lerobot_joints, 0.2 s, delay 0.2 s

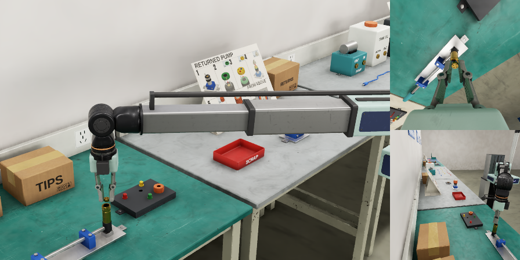R joints 35 92 264 264 0 -92 -84, 858 -567 134, -1 0 -100, -75 66 1, 15. Torso joints 638. Base. Camera 1618 536 949, -64 -64 -42, -71 70 2
{"j1.pos": 35.0, "j2.pos": 92.0, "j3.pos": 264.2, "j4.pos": 264.2, "j5.pos": -0.1, "j6.pos": -92.3, "j7.pos": -83.9, "grip.pos": 15, "t1.pos": 637.7, "forward.pos": 0.0, "left.pos": 0.0, "turn_left.pos": 0.0}

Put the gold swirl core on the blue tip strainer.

{"j1.pos": 34.8, "j2.pos": 91.7, "j3.pos": 265.2, "j4.pos": 265.2, "j5.pos": 0.1, "j6.pos": -91.9, "j7.pos": -83.7, "grip.pos": 11, "t1.pos": 637.7, "forward.pos": -0.2, "left.pos": 0.0, "turn_left.pos": 0.0}
